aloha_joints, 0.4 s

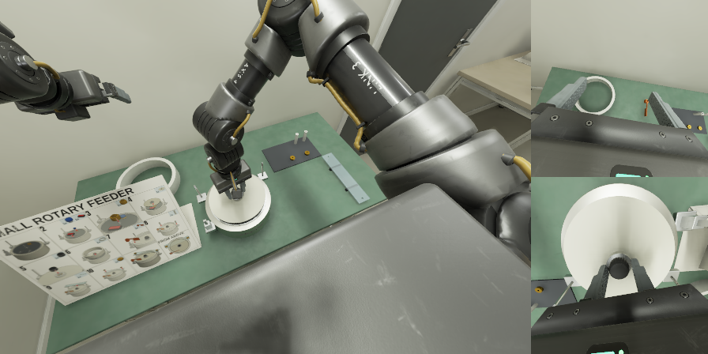R joints 111 -2 -132 113 -43 5 -170, 426 -54 944, 0 0 -100, -16 99 0, 41. L joints 137 24 -124 120 -57 -17 -1, 603 179 1233, 74 -4 -67, -5 -100 0, 110. Torso joints 792. Base. Camera 115 -28 1475, 51 -22 -83, -40 -92 0
[2.396, 0.417, -2.166, 2.088, -0.998, -0.292, -0.023, 1.00, 1.943, -0.043, -2.301, 1.973, -0.759, 0.086, -2.962, 0.37, 0.792, 0.000, 0.000, 0.000]

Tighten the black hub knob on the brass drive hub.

[2.396, 0.418, -2.166, 2.088, -0.998, -0.293, -0.023, 1.00, 1.942, -0.045, -2.301, 1.972, -0.759, 0.086, -2.961, 0.01, 0.792, 0.000, 0.000, 0.000]
